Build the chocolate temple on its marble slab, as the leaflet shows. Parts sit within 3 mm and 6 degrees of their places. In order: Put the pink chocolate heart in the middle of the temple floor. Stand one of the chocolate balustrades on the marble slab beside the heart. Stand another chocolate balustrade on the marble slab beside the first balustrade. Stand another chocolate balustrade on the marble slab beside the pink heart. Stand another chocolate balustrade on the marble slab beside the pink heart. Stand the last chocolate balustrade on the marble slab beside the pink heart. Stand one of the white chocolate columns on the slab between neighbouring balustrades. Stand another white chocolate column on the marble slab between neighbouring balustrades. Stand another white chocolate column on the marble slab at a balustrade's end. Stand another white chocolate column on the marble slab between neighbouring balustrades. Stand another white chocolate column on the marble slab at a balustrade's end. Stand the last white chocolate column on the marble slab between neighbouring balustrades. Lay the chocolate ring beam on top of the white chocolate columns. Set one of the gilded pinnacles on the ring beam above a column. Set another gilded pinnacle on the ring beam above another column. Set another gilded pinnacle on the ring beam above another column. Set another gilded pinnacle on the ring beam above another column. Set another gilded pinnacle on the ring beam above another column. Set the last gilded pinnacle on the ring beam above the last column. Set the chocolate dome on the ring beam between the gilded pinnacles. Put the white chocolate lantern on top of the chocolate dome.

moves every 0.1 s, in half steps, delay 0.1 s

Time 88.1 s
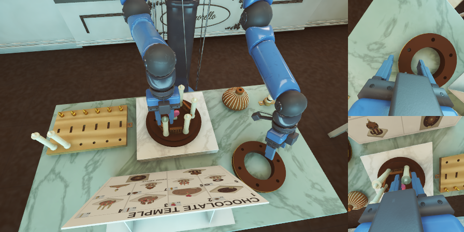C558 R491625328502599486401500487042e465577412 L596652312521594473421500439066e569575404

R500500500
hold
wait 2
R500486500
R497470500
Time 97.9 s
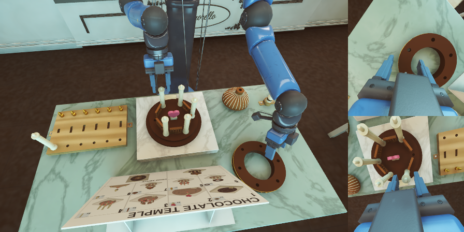C558 R486619361504596471401500486042e454586448 L596652312521594473421500439066e569575404

R451454481
R423472470
R408490464503500500500
R404502462
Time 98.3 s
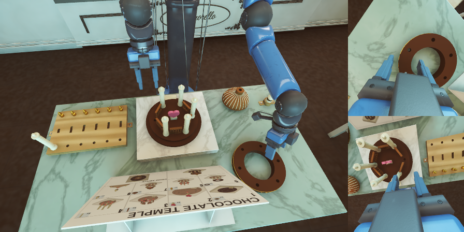C558 R471612355504596472401500486042e454586444 L596652312521594473421500439066e569575404

R403508461
R404510462
R404512462
R404512462501502502500
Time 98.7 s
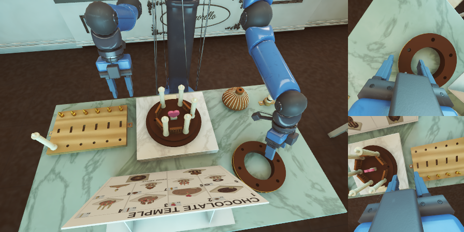C558 R450614346504596473401501486042e452585437 L596652312521594473421500439066e569575404

R404512462
R404512462501500502500
R404512462
R406510461
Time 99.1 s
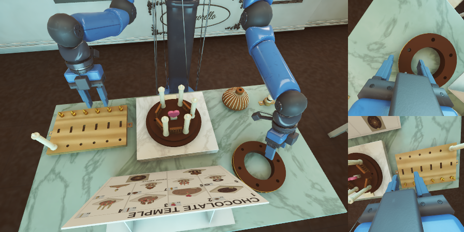C558 R429617338504596474401501486042e447583427 L596652312521594473421500439066e569575404

R406510461501500502500
R404510462
R404512462
R404512462501502502500
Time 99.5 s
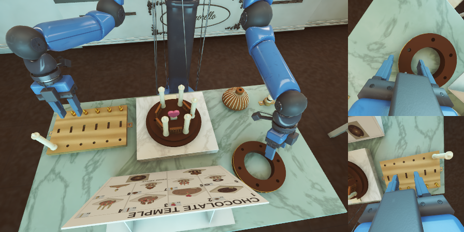C558 R408619329504597475401501486042e438578415 L596652312521594473421500439066e569575404

R404512462
R407512462
R410520463501500502500
R418530466
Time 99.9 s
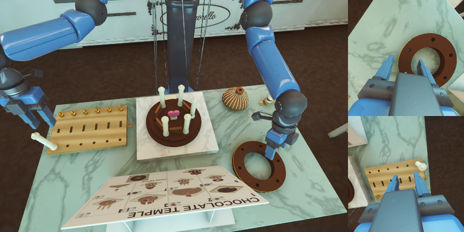C558 R387623321504597476401501487042e426569403 L596652312521594473421500439066e569575404

R444540476
R471548487
R492542496
R502530499
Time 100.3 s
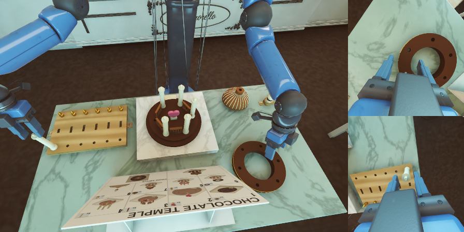C558 R379633317504597476401501487042e419562398 L595652312521594473421500439066e569575404

R503516500
hold
hold
hold
hold
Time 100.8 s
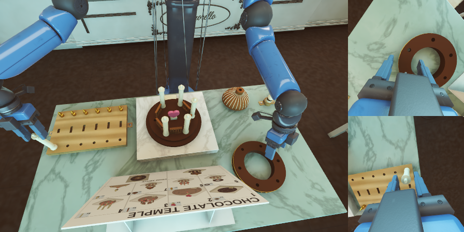C558 R379635317503597476401500487042e420561397 L596652312521594473421500439066e569575404

R502500499500500500476
hold
R500498500
hold
hold
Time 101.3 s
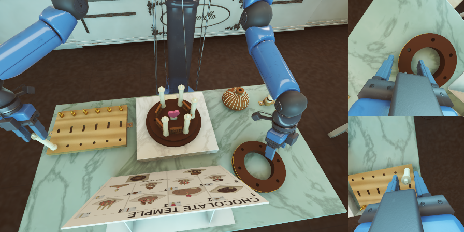C558 R379635317503597476401500487036e420561397 L596652312521594473421500439066e569575404

hold
hold
hold
R500494500
R501482502
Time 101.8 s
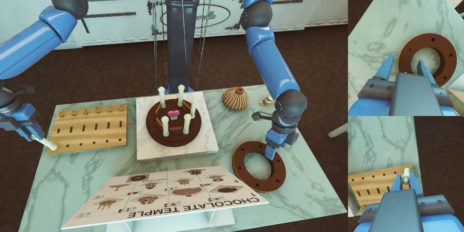C558 R379634317503597476401500487023e420561397 L596652312521594473421500439066e569575404

R509466505
R528452508
R553452514
R579458521
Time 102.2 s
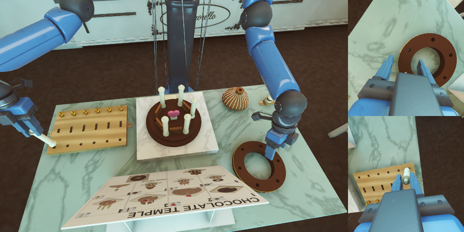C558 R385625319503597476401500487023e425567402 L595652312521594473421500439066e569575404

R596468525
R601476526
R601482526
R601482526
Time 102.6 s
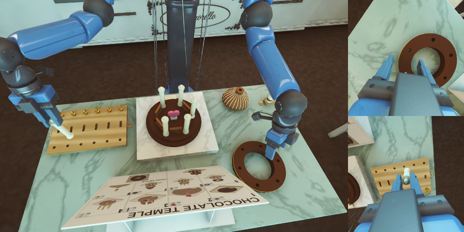C558 R406619325503597476401500487023e436576411 L596652312521594473421500439066e569575404

R601482526
R603482524
R603482524
R601482526
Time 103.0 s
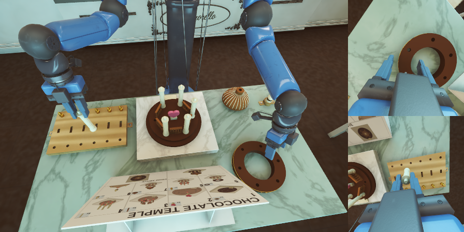C558 R431615331503597476401500487023e446580419 L596652312521594473421500439066e569575404

R601482526
R601480526
R601480526
R601482526
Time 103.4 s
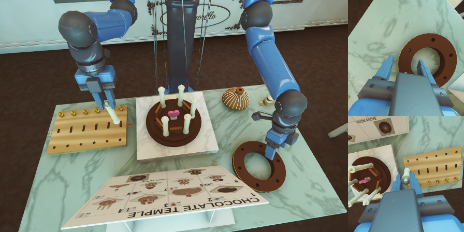C558 R453610337503597476401500487023e452583425 L596652312521594473421500439066e569575404

R603484524
R603486524
R592496523
R576510520
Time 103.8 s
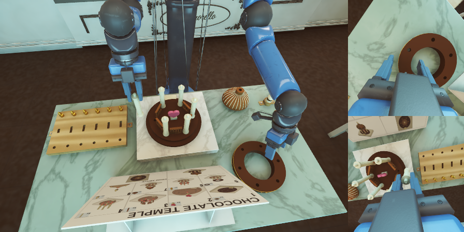C558 R472608342503597476401500487023e457583428 L596652312521594473421500439066e569575404

R551522512
R524528507
R507522502
R500510500
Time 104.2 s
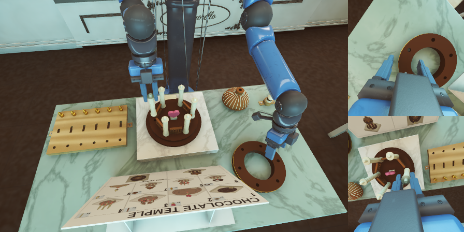C558 R479614343503597476401500487023e458584430 L596652312521594473421500439066e569575404

hold
hold
hold
hold
hold
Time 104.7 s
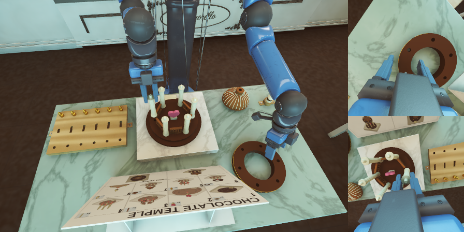C558 R479614343504597476401500487023e458584430 L596652312521594473421500439066e569575404

hold
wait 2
R500508500
R500520500
R500530503
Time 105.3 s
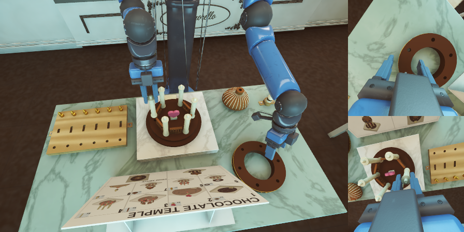C558 R479617343503597476401500487023e458584431 L596652312521594473421500439066e569575404

R498534501
R500530500
R500522500
R501516502
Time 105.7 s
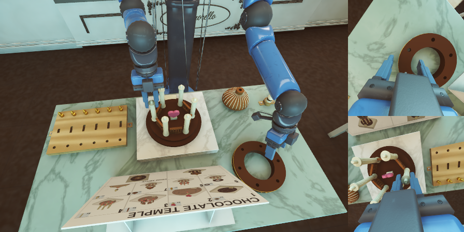C558 R479623343503597476401500487023e458584433 L596652312521594473421500439066e569575404

R500514503
hold
R500500500
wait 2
R500500500500500500519
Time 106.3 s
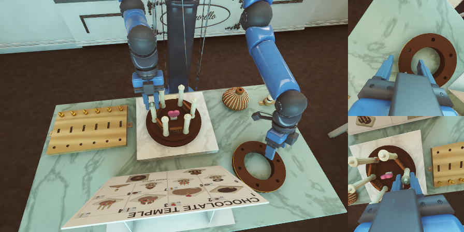C558 R479624343503597476401500487023e457584433 L596652312521594473421500439066e569575404

hold
hold
hold
hold
hold
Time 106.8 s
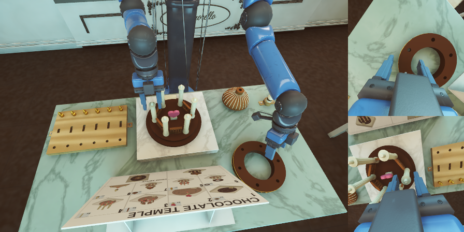C558 R479624343504597476401500487042e457584433 L596652312521594473421500439066e569575404

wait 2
R500486500 L500508500
R498470501500500500493 L500520500
R491454505 L501532502
R478448511 L501538502
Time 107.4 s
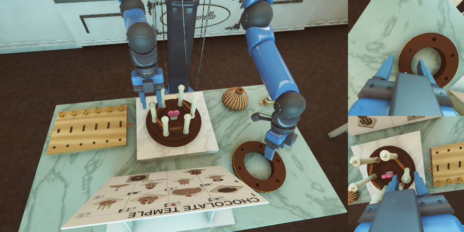C558 R479618344504597476401500487039e458584432 L596656312521594473421500439066e569574402

R451466522 L498534501
R427492534498500501500 L498524501
R412516541 L498510501
R411534542
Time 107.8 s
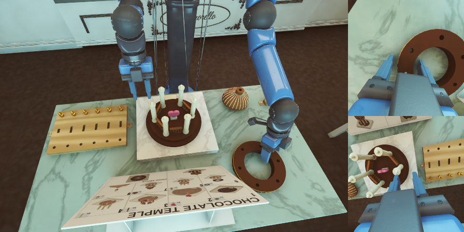C558 R464616350503597475401500487035e454585440 L596662312521594473421500439066e570573399

R415548541 L500500503
R421558539500500500500
R430570534
R440580528498500501500
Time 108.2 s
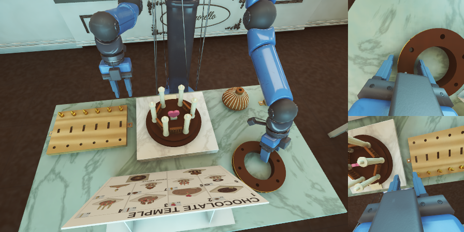C558 R448626358504597475401501487035e453586451 L596662312521594473421500439066e570573400

R452590521
R466594515
R482590510
R493578504
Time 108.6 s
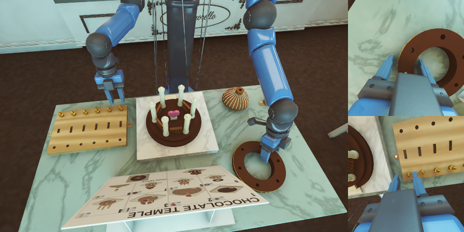C558 R439646362504597475401501487035e454586455 L596662312521594473421500439066e570573400

R498556501
R500534500
R502516499
hold
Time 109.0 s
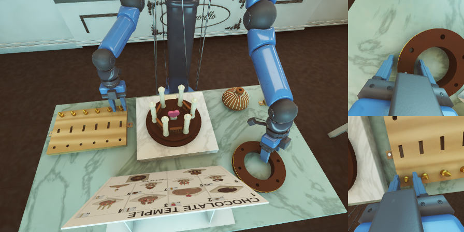C558 R438657362504597475401500487035e454586454 L596662312521594473421500439066e570573400

hold
hold
hold
L500500500500500500466
hold
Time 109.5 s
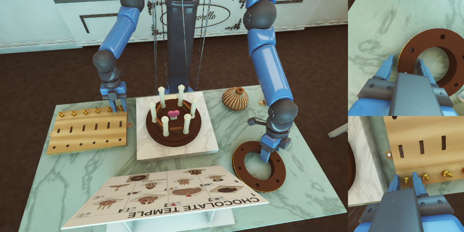C558 R439657362504597474401500487035e454586454 L596662312521594473421500439064e570573399

hold
hold
hold
L500500500
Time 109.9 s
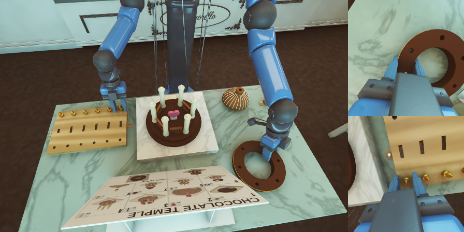C558 R439657362504597474401500487035e454586454 L596662312521594473421500439041e570573399

L500492500
L498480501
L497456500
R500500503 L493428501
L486406509
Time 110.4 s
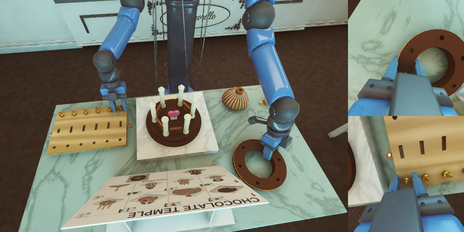C558 R439657362503597474401500487035e454586454 L595654313522594474421501439041e568575404

L476396515
L464400519
L455408524498500501500
L443416529
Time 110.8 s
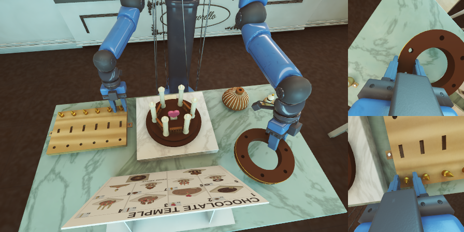C558 R439657362504597474401500487035e454586454 L589635316521594473421501439041e565579412

L434424533498500501500
L428432538
L422440543498502501500
L417450547
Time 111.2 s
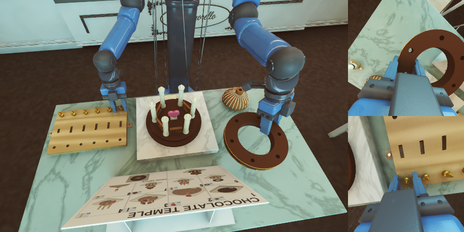C558 R439657362503597474401500487035e454586454 L575620324522594473420502440041e561582419

L414456547
L413464548
L411470550498502504500
L411472550
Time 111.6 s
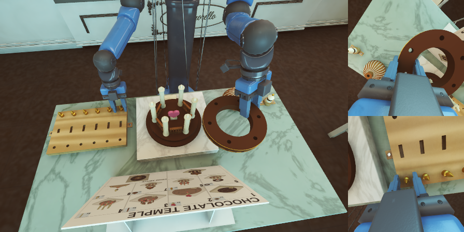C558 R439657362503597474401500487035e454586454 L554611336522594473419501441041e557583425

L408474549
L407476551498502501500
L407476551
L408482549
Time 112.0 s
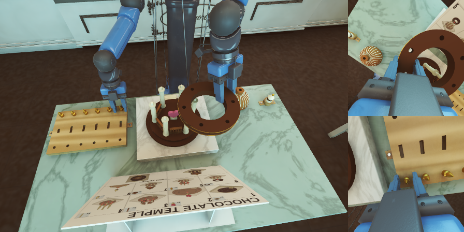C558 R439657362503597474401500487035e454586454 L534607346522594473419502442041e553584428

L408490549498502504500
L419506546
L437526536
L459536523
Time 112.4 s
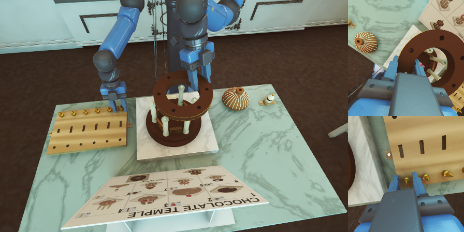C558 R439657362504597474401500487035e454586454 L517609356521594472418502442041e550584431

L482532510
L494520502
L498508501
hold
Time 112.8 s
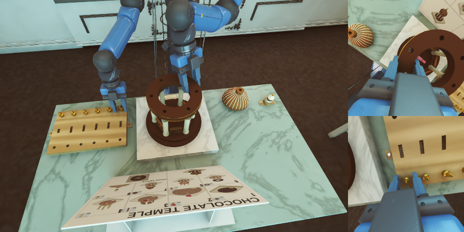C558 R439657362504597474401500487035e454586454 L515614357521594473418502442041e550584432

hold
hold
L500494500497500503500
hold
L500496500498500504500
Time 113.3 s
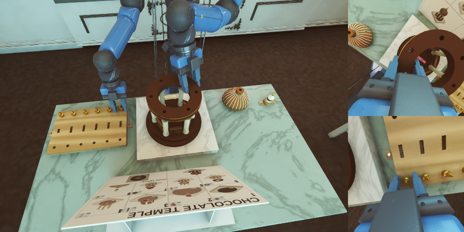C558 R439657362504597474401500487035e454586454 L515614357521594472418501442041e550584432

hold
L498496501
L497498500497500503500
L496502498495496504500
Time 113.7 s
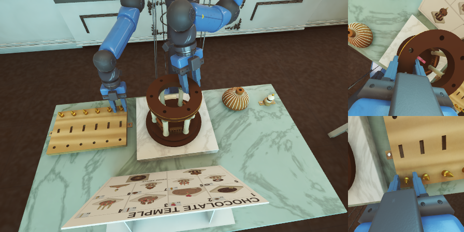C558 R439657362504597474401500487035e454586454 L515614357520594472418500442041e551584432

L497506500
L497512500
L498516501498500504500
L498514501
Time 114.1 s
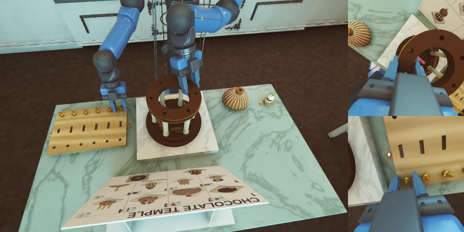C558 R439657362504597474401500487035e454586454 L514617356520594472419499441041e551584433

L500508500
hold
hold
hold
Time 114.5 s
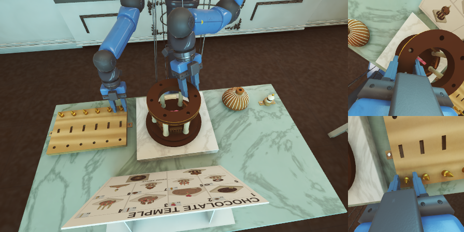C558 R439657362504597474401500487035e454586454 L514619356519594472419498441041e551584433

L500502500499500498525
hold
hold
L501502502500500500500
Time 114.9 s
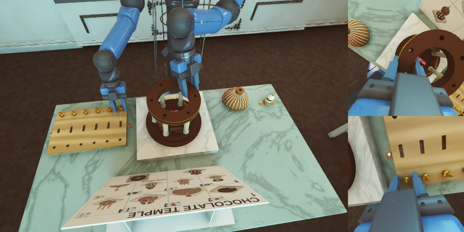C558 R439657362504597474401500487035e454586454 L514619356520594471419499441055e551584433

hold
L500500500
hold
hold
R500500500500500500474
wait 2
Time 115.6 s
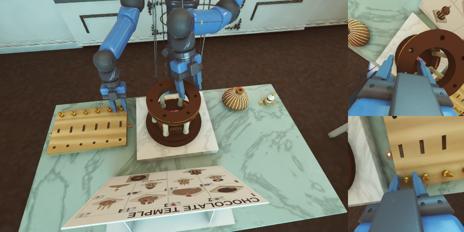C558 R439657362504597474401500487035e454586454 L514619356519594471419499441066e551585433

R500498500
hold
hold
hold
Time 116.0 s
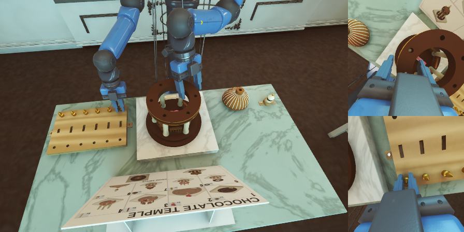C558 R439657362504597474401500487015e454586454 L514619356519594471419499441066e551585433

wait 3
R500486500 L500486500
R500468500 L501468502500500500497
R503446500 L505446503
R507424499 L516436507499500498500
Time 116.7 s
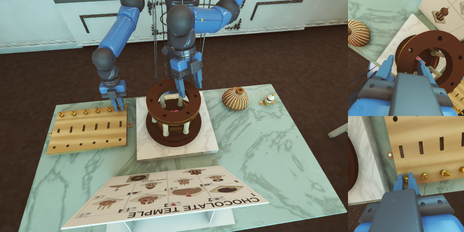C558 R439652362504597474401500487015e454586455 L514615357519594471419499441066e551584432

R516408497 L541452515496502498500
R527400496 L567482525495504497500
R543400493 L585512531493506495500
R555406488 L592534533492506494500
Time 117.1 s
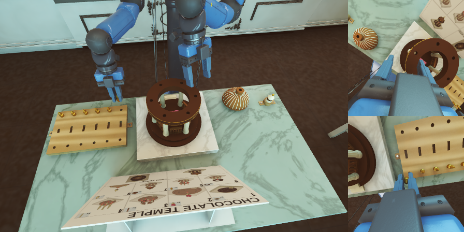C558 R445629361503597474401500487015e454586454 L527608362520592467417498444066e558586441

R567414487 L593548535492506494500
R575422485 L589552533492506494500
R583430484 L586554533492506494500
R588438482 L586554533492506494500
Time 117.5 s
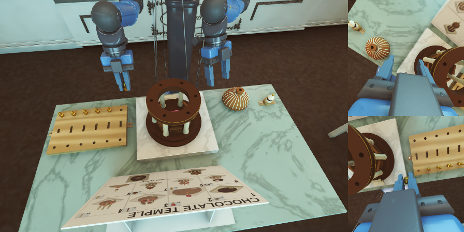C558 R458614359503597474401500487015e453586447 L545618368522590462415499447063e569584462

R594448479 L588554534493506495500
R600454480 L588552534493506495500
R603460480 L582550531493506495500
R604464479 L574546527493506495500
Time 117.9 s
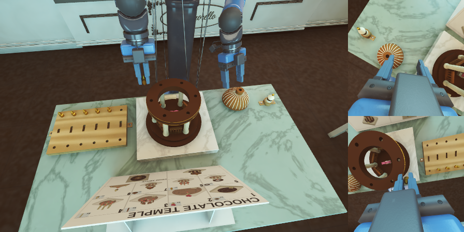C558 R479603355503597474401500487015e458585435 L564629376524587457413499451063e568578481

R604470479 L553534521495504497500
R604476479 L531520513495502497500
R604488479 L515510506
R601504482
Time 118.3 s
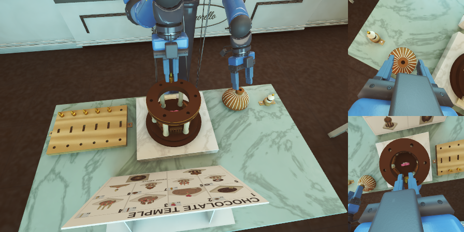C558 R505597350503597475401500487015e468581424 L574636380524585453411500454063e562576487

R581532485 L502500499
R554552490
R525550495
R506536501
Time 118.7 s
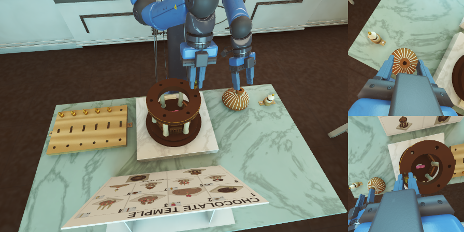C558 R518605348503597475401500487015e473579422 L575636380524585453411500454063e562576487

R498520501
R499508498
hold
R500500500
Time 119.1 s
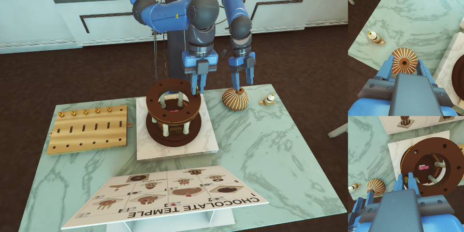C558 R518608348504597474401500487015e472580423 L574636380525585453411500454063e562576487

hold
hold
hold
R500506500
